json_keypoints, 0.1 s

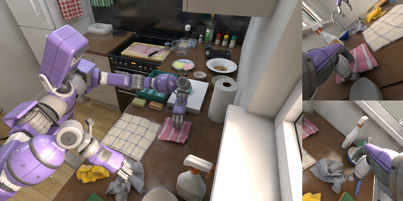R 500 -270 173, 0 0 -100, 100 0 0, 55, tips 15 12 124, 21 82 125, 4 82 125, -13 82 122. L 647 132 25, 8 -24 -97, 3 97 -24, 50, tips 15 -14 124, 21 -79 126, 4 -80 125, -12 -80 122. Base. Camera 723 -506 754, -24 71 -66, 96 29 -5
{"right": {"points": [499.7, -269.9, 292.7, 462.3, -269.7, 172.7, 537.6, -269.8, 172.8], "thumb": [14.9, 11.7, 124.2], "index": [20.5, 82.2, 125.1], "middle": [3.9, 81.7, 124.7], "ring": [-12.6, 82.2, 121.7]}, "left": {"points": [638.0, 161.2, 141.2, 648.7, 166.0, 16.7, 646.3, 97.8, 33.8], "thumb": [14.9, -14.0, 124.5], "index": [20.8, -79.2, 125.5], "middle": [4.2, -79.6, 125.4], "ring": [-12.4, -79.8, 121.9]}, "base": [0.0, 0.0, 0.000]}

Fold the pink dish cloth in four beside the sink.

{"right": {"points": [499.7, -269.9, 292.7, 462.3, -269.7, 172.7, 537.5, -269.8, 172.8], "thumb": [15.0, 10.9, 124.2], "index": [20.4, 82.5, 125.1], "middle": [3.9, 81.5, 124.6], "ring": [-12.5, 81.7, 121.6]}, "left": {"points": [638.0, 160.7, 142.8, 648.7, 166.2, 18.3, 646.3, 97.7, 35.1], "thumb": [15.1, -14.0, 124.5], "index": [20.9, -79.0, 125.5], "middle": [4.5, -79.7, 125.9], "ring": [-12.4, -80.0, 121.9]}}
